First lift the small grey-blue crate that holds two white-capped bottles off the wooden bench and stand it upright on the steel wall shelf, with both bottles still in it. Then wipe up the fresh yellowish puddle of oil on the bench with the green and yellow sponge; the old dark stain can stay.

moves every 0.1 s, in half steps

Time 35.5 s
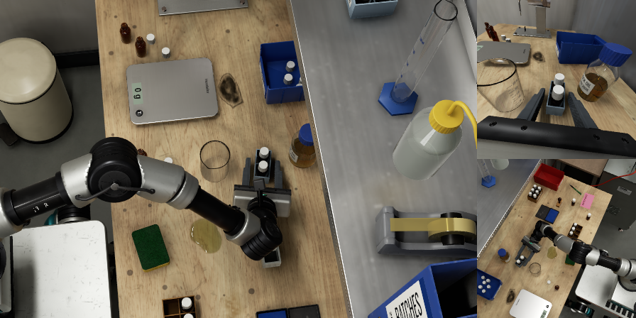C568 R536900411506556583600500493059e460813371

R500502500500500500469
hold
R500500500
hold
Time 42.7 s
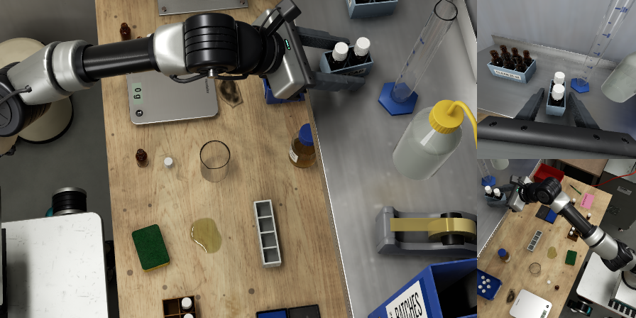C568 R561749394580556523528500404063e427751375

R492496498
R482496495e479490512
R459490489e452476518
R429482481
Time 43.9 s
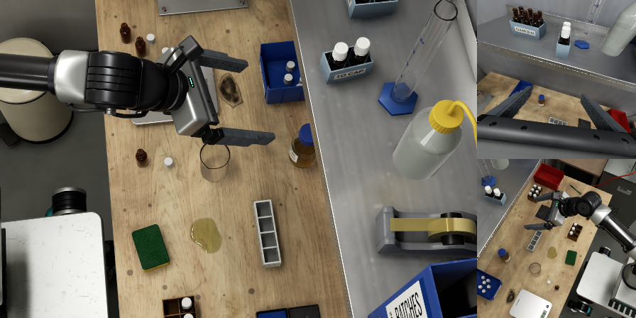C568 R522764381571566523532499405127e387735374

R436628466491494523500
R441632470491496523500
R444632471490496521500
R446634471490496521500
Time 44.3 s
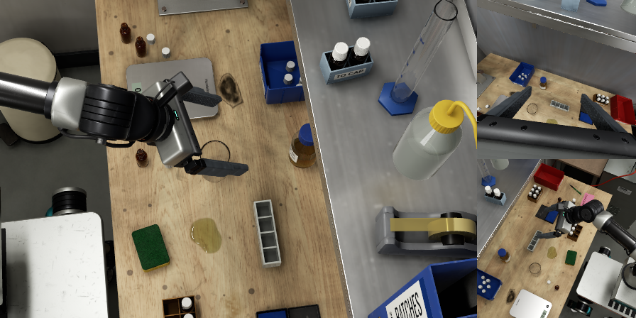C568 R512786376562575522535498406127e381734374

R446632471490494521500
R446632471491494523500e500496490
R446632471492494520500e504496485
R445632472492494520500e508494483
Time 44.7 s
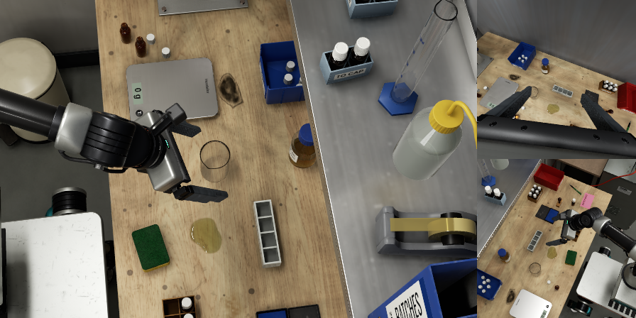C568 R503808371552583520539498408127e381734373

R445632472491494518500e513494484
R446630471492496517500e518494480
R446632471494496516500
R448630473494496516500
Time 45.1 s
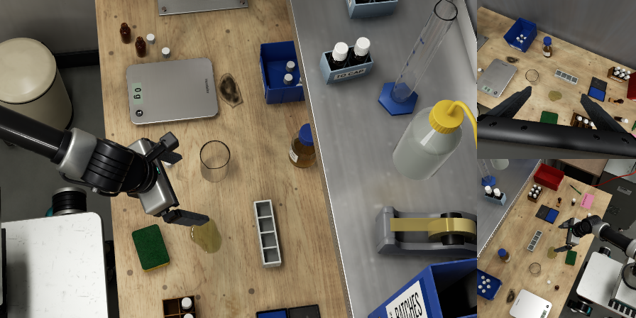C568 R494830366543588518541498409127e383733369

R446630474496494515500
R447630476495494513500
R447630476495494511500
R447628478497494509500
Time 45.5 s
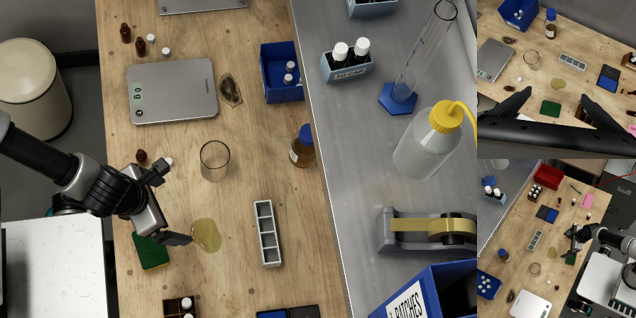C568 R486852362536592517545499411127e391732365

R447628478497494507500
R447628478499494506500e580522511
R449626482e588532520
R454618486503496501500e592542532
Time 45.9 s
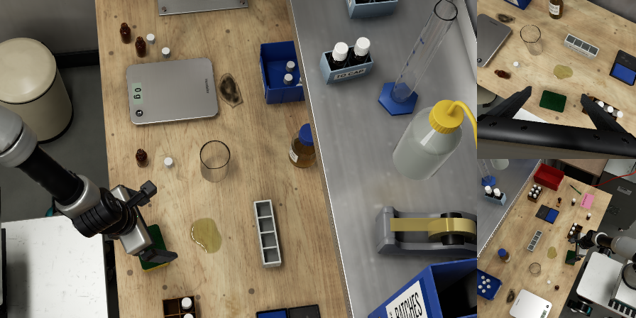C568 R477873359533593517547500412127e404736366

R460598488503496498500
R472572490504496495500
R484544494
hold
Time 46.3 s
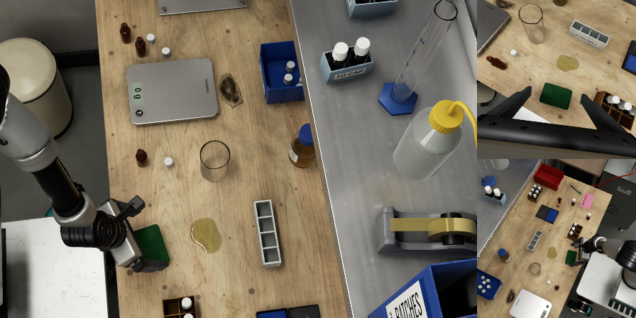C568 R472885358534592520549501413127e416743372

hold
hold
hold
R500514500501500497500
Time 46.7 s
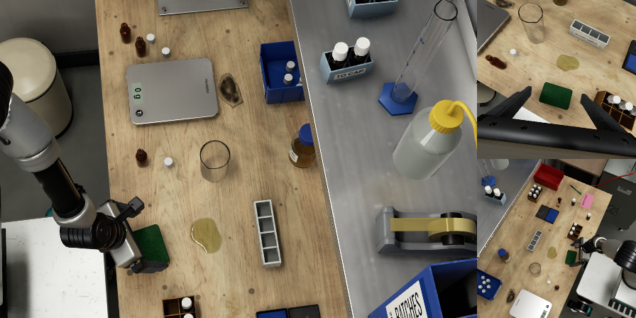C568 R472886357534592520549501413127e417743373

R503530501
R503558501501498494500
R504576499503498493500
R502574499
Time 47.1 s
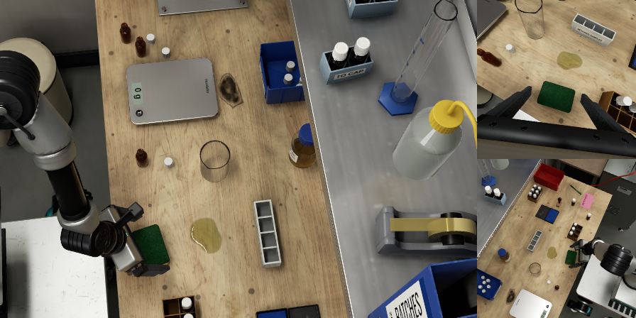C568 R473895358537591521550500413127e425752380

R502558496502500496500
R502534499
hold
hold
